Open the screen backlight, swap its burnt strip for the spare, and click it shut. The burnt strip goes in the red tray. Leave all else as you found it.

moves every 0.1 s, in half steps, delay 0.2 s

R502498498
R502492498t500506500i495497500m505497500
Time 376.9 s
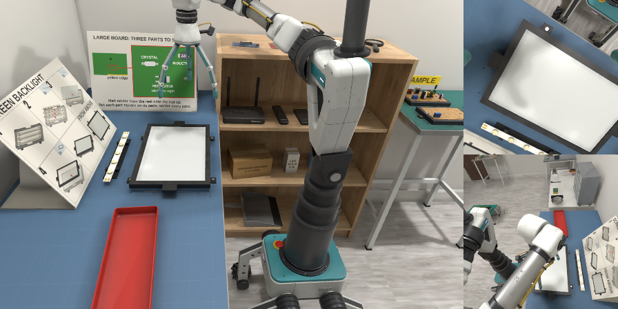C534 R469603490500600500508500400175t500404700i583548700m417548700e502543571

R502482498t500512500i490494500m510494500
R502478498t500511500i490494500m510494500
Rt500511500i491495500m509495500
Rt500511500i490495500m510495500
Rt500511500i491495500m509495500
R503498497t500511500i491495500m509495500
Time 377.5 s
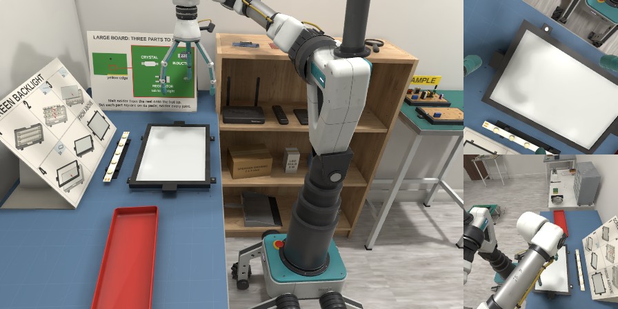C534 R469600490500600500508500400147t500421700i569540700m431540700e502542571

Rt500511500i491494500m509494500
Rt500511500i491494500m509494500
Rt500511500i490494500m510494500
R503498497t500511500i490495500m510495500
R505496497t500511500i490495500m510495500
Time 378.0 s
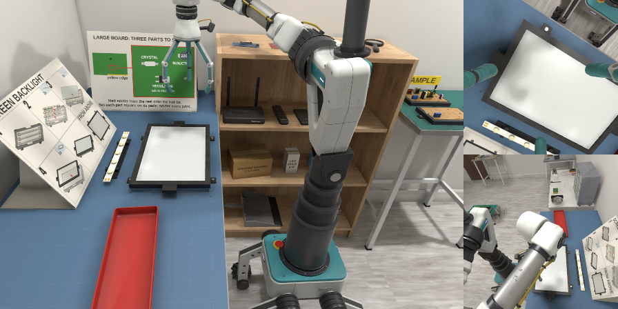C534 R469600490500600500508500400110t500440700i554531700m446531700e502542571

Rt500512500i490494500m510494500
R503496497t500512500i490494500m510494500
Rt500512500i490494500m510494500
Rt500512500i489494500m511494500
Rt500512500i489494500m511494500
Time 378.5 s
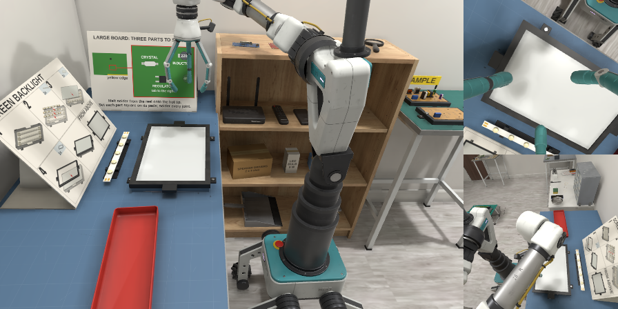C534 R469600490500600500508500400071t500460700i537521700m463521700e502542571

Rt500506500i491495500m509494500
Rt500504500m505497500
R504494499t500507498i493496498m507496498
R504482499t500501500i499499500m501500500e501504504
R504468499e501498504
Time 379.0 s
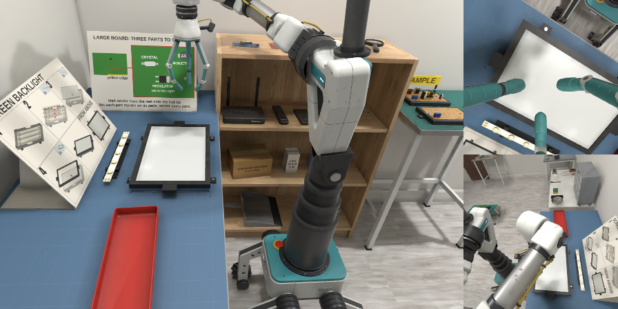C534 R469600490500600500508500400038t500475699i522513699m478513699e502542570

R505454497500500502500e500488500
R505444497e502476498
R503434497e503468497
R502430498e503462497
R502432498e505460497
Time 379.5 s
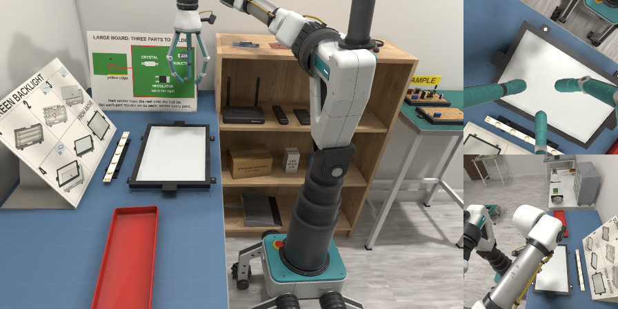C534 R470590490499600500508500400039t500474700i522513700m477513700e502538570

R502438498e506458499
R500440498e504458499
R500442498e504458499
R500444498e504458499
R503442497e504458499
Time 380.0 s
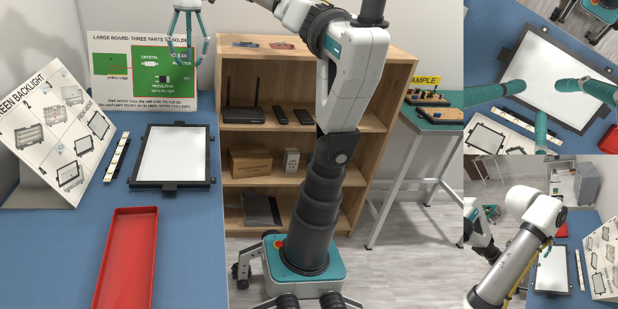C534 R470578490500600500508500400039t500474700i522513700m477513700e503528568

R503444497e504458499
R503446497e502462498
R502448498e502462500
R500446498e502460500
R500444498e502460500
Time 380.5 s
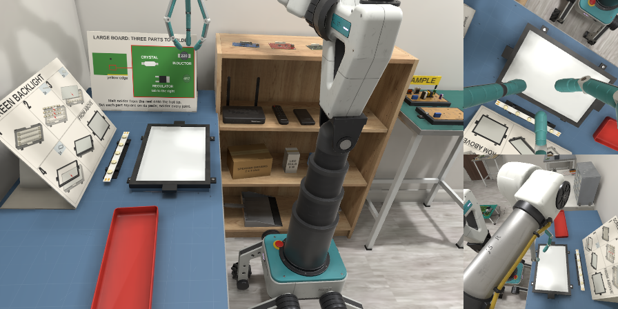C534 R470566490500600500508500400039t500474700i522513700m477513700e503519567

R502444498e500462500
R502450498e500466500
R502462498e500474500
R503476497500500498500e498488500
R503488497e498502500
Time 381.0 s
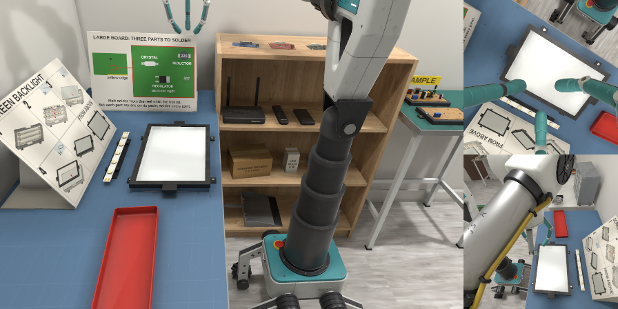C534 R469555490499600500508500400039t500474700i522513700m477513700e502511567

Re500508502
hold
hold
hold
hold
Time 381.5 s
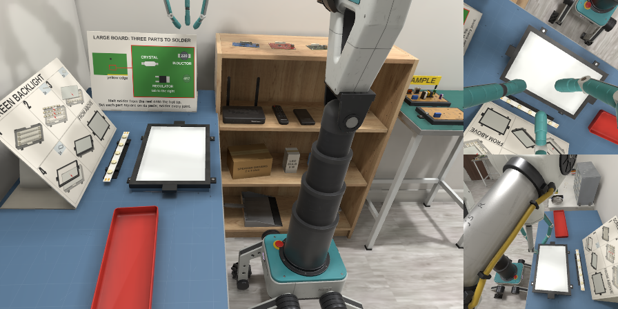C534 R469553490500600500508500400039t500474700i522513700m477513700e501511566

B499502500
B495507502
B490516505
B484525508
B479534510
B475541512
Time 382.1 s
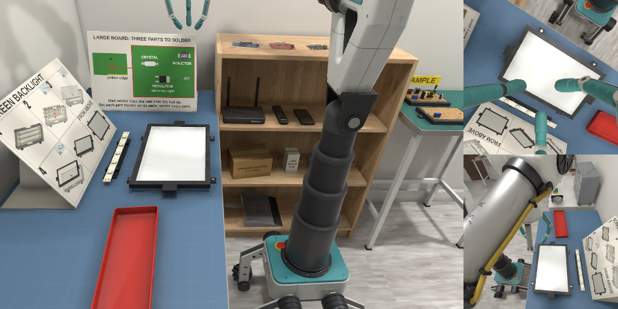C534 R472553486501600499509499400039t500474700i522513700m477513700e504510558

B471546514
B467550515
B465553516
B464555517
B463556517
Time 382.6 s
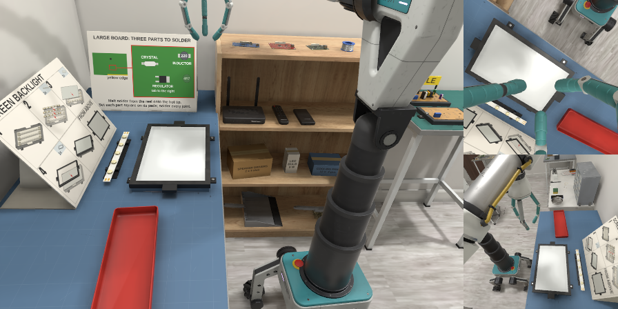C534 R489553455501600500514500401039t500474700i522513700m477513700e517510530

B464556517
B465554516
B468550515
B471544514
B475538512
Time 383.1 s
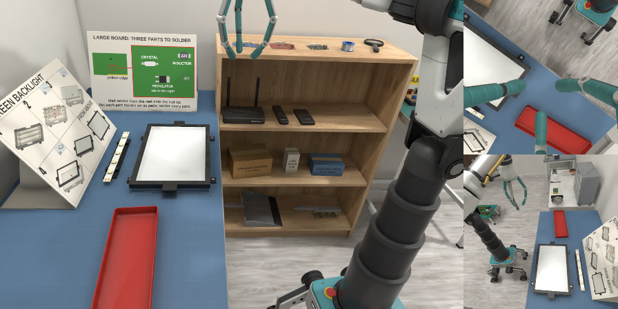C534 R511553421500600500521500402039t500474700i522513700m477513700e535511499

B480531509
B486523507
B491514505
B496506502
hold
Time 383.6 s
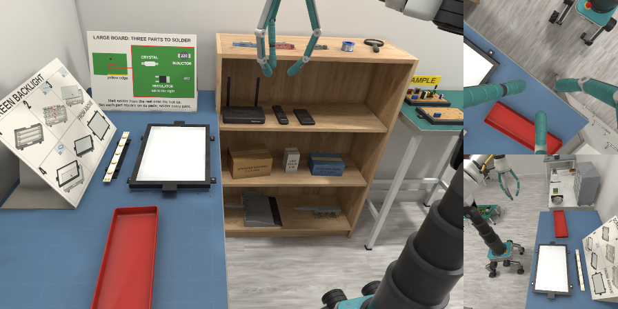C534 R525553402500600500524500403039t500474700i522513700m477513700e545511484

hold
hold
hold
hold
hold
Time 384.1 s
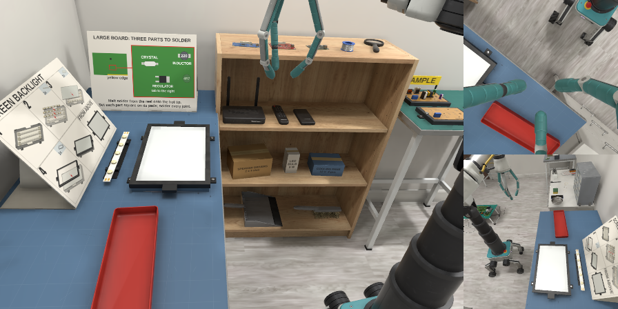C534 R525553403501600499524499403039t500474700i522513700m477513700e545511484

hold
hold
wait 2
R505500495498500500500
R508504490495498497500
R514510483489494494500
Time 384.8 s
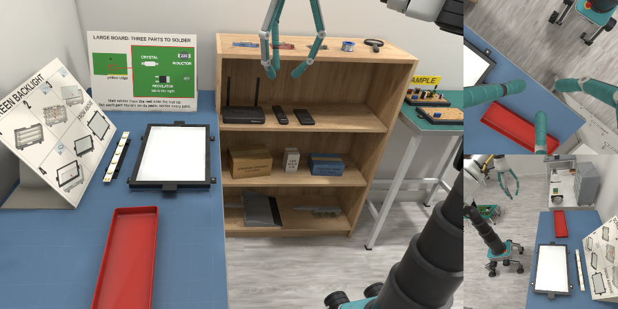C534 R526553402500600500524500403039t500474700i522513700m477513700e545511483

R522516474482492488500
R530520464473490484500e514530528
R537522453465488480500e517534532
R543520444458488478500e522540540
R547514436450490475500e526546540
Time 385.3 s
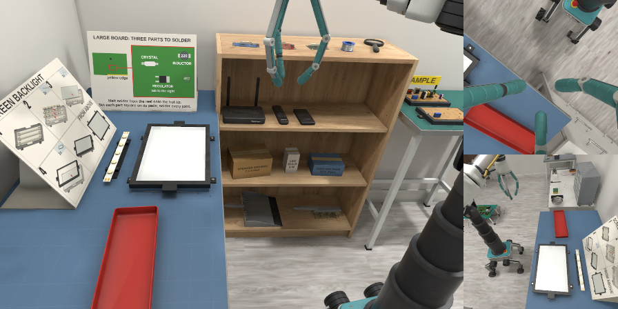C534 R530556396508599488529486405039t500474700i523513700m477513700e546515486

R548506431442494473500e531546546
R542494427437498472500e540548552
R534480428433506471500e545554555
R519466431428514472500e551554556
R499458438426524472500e557554558
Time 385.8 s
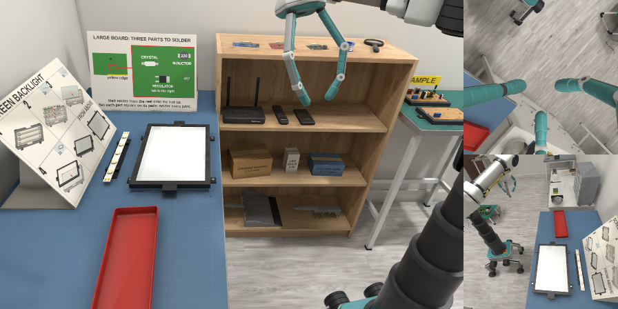C534 R541556378529580448526441424040t500474700i523513700m477513700e552525494

R472450449428534474500e564548561
R442450465430546474500e567540558
R413456487438556476500e573534559
R385474512445566478500e579528560
R362498540456576478500e580518556
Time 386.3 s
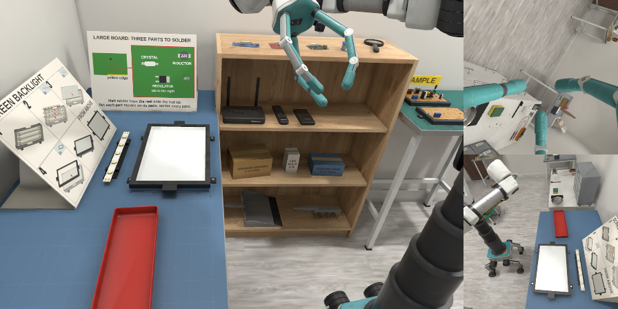C534 R535545366524542412500410457040t500474700i523513700m477513700e564534506

R346528567468584477500e579510552
R342560596483588476500e579500550
R348592624497590475500e578496546
R366622647510588474500e571484540
R390644666521584472500e566478535
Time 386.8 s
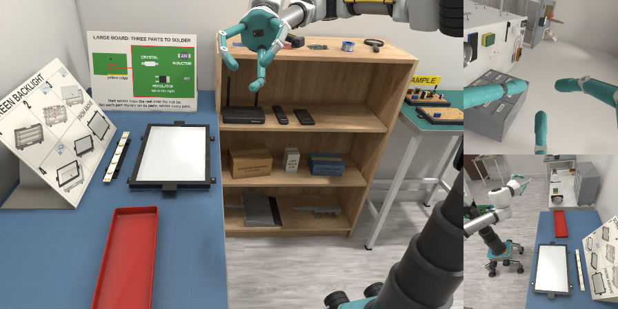C534 R501547378474517405469405492040t500474700i523513700m477513700e580536516

R421660681531578470500e563472530
R452666690538572467500
R487666692543566464500
R514658687547558463500
R537644676547550463500
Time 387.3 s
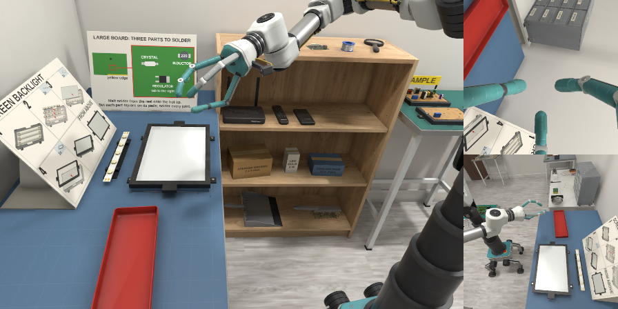C534 R478586423431545444445417500040t500474700i523513700m477513700e593530523

R555626661545542465500
R565606643540534468500
R565584623535528471500
R560566599528522473500
R551548575523516478500
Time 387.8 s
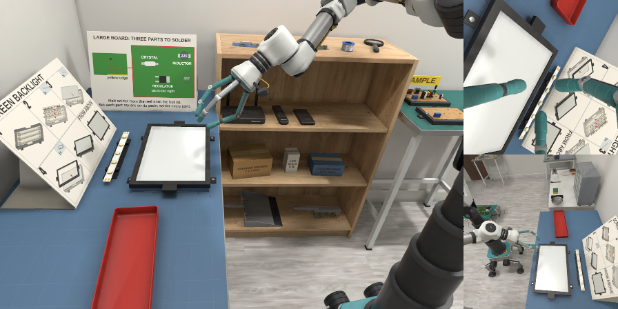C534 R487613457434572480427432497040t500474700i523513700m477513700e600523525

R537530553516510485500
R524514530510506490500e502486498
Re497488497
hold
hold
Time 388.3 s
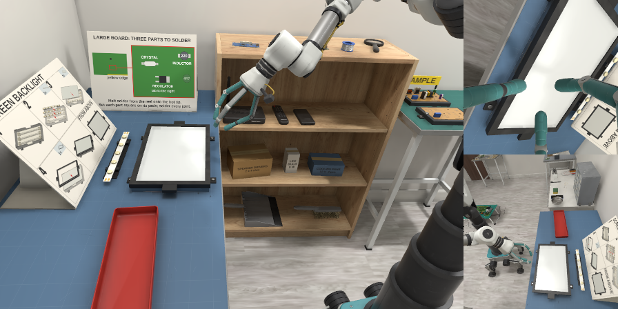C534 R496622472442582496418442496040t500474700i523513700m477513700e601521525

hold
hold
hold
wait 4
R503524495499500514500
R506552491498500526500
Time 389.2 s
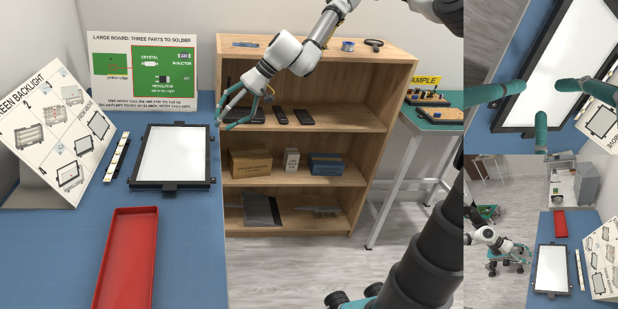C534 R496622472443582497418442496040t500474700i523513700m477513700e601520525

R511576488498498536500
R509582486497498540500
R506582483496496536500
R495572485497496532500
R483560486497496524500
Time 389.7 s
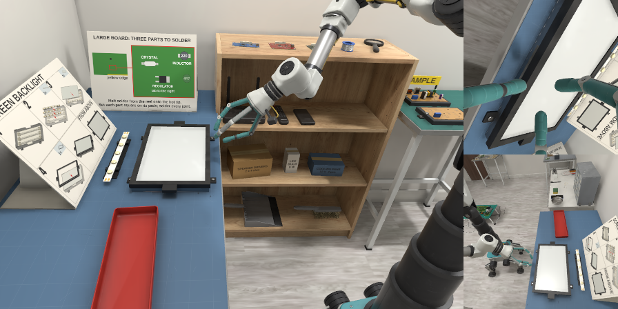C534 R495636471425567496434425496040t500474700i523513700m477513700e597530524

R472546490499498516500
R475530492
R485512495499500504500
R495502497
hold
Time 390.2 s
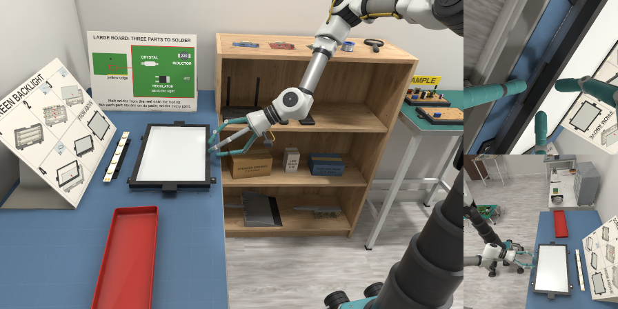C534 R490646469418558494443418496040t500474700i523513700m477513700e594542521

R500496498
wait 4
R500494500
hold
hold
hold
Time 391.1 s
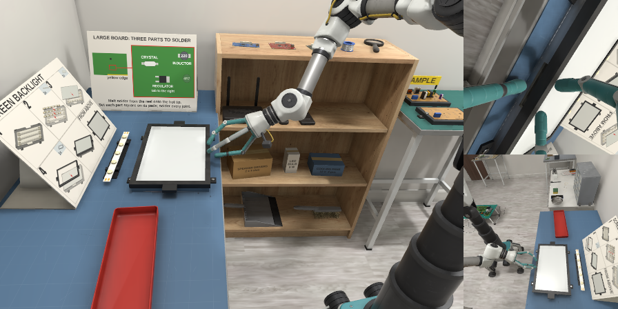C534 R490645469418557494443418497040t500474700i523513700m477513700e594542521

R493498496
R482498496
R477500495
R474500496502500500500
hold
R493496496
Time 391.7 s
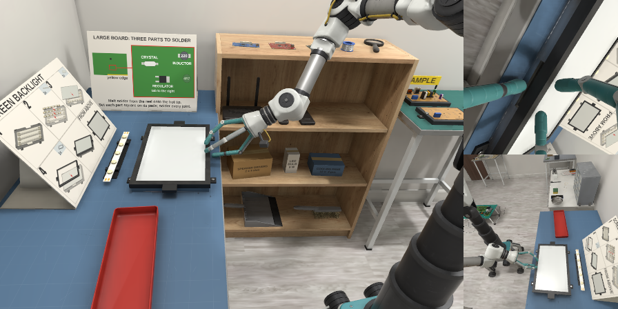C534 R487646469418557494443418497040t500474700i523513700m477513700e592544520

R498490498
R497486497
R494482499
R495478497t500502499
R495476497t500504499
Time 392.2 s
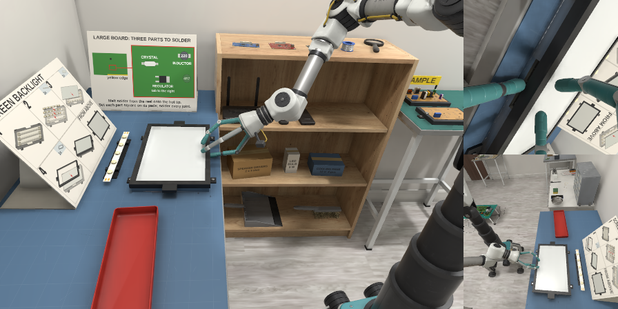C534 R485645469418558495442418496042t500470700i523513700m477513700e592543520

R495474497t500507499
R495472497t500508499
R496478499t500505499
R498482500t500505499
Rt500504499
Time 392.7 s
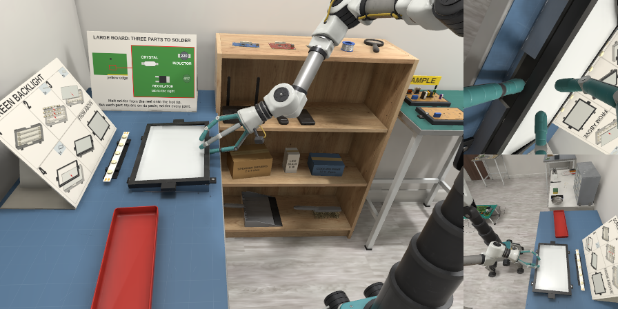C534 R484641469418557495443418496040t500473700i523513700m477513700e593541521

hold
hold
R497502497500500508500t500503500i499500500m501499500
R493508496499500514500t500501500i498499500m502498500
R489512495498500518500t500505499i493496498m507496498
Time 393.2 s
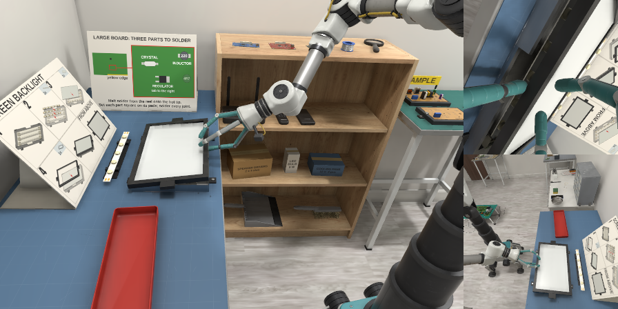C534 R483639469418557495443418496038t500476699i523513700m477513700e593541521

R488508497498500520500t500510497i486492496m514492496
R488504497498500520500t500516495i480489493m519489493
R490500498498500518500i486492495
R493498496499500516500t500509497i491495496m509495496
R495496497499500514500t500491504i509506505m491506505
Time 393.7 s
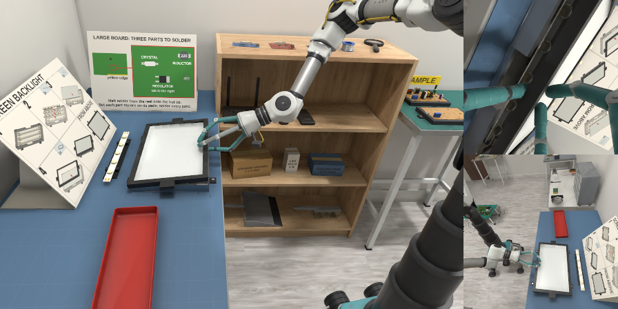C534 R480641469411546494454411497003t500488696i505503694m495503694e591547519

R498496498500500510500t500498502i500501502m500501502
R501498496500500508500t500508498i490495497m510495497
Rt500519494i479488491m521488491
Rt500497503i509505504m492505504
hold
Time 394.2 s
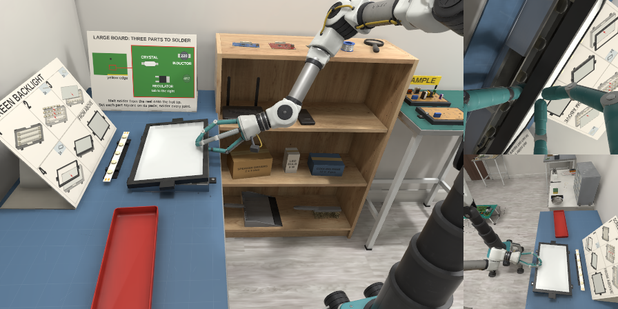C534 R479641468408538494462407497001t500489697i504501696m495501695e591550518

Rt500494503
R502496498
Rm499501500
Rt500503499i495498500m505498500
R500494498500500502500
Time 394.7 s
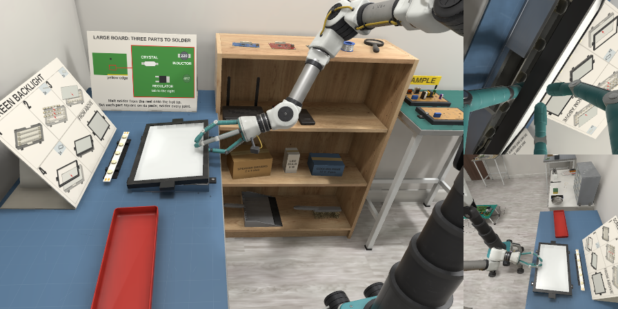C534 R479641468407538494463407497020t500481701i513507700m487507700e591551518

R500494498499500504500i495497500m505497500
R500492498499500506500i495497500m504497500
R500492498501500506500i495497500m504497500
R500492500501500506500i495497500m505497500
R498488500499500512500t500507498i495497497m505497497
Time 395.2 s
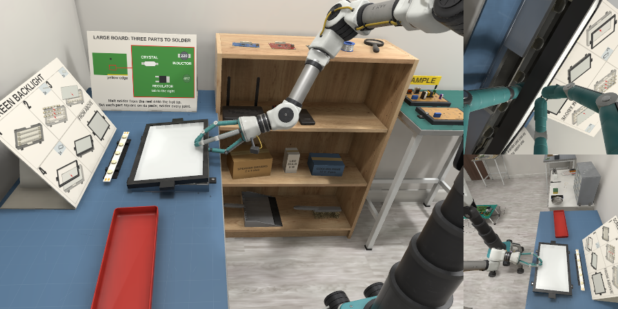C534 R479640468407535494465406498008t500482700i506503700m494503700e591551518

R496478499499500524500t500514495i486493493m514493493
R496470499496500536500t500520493i478489488m522489488
R495466497497500542500t500518493i476489487m524489488
R493462496497500542500i476488488m524488488
R493458496497500534500t500516494
